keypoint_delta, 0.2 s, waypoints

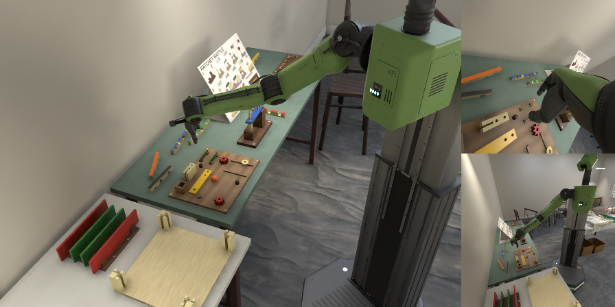R -188 968 1378, 9 99 8, -27 -5 96, 27, tips 15 18 124, 15 76 125, 6 44 74, -10 40 66. Base. Camera 1131, -3 61 79, 100 5 0

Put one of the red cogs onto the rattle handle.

R510529481484502504476502492t500500500i500500500m500500500r500500499 B500500500
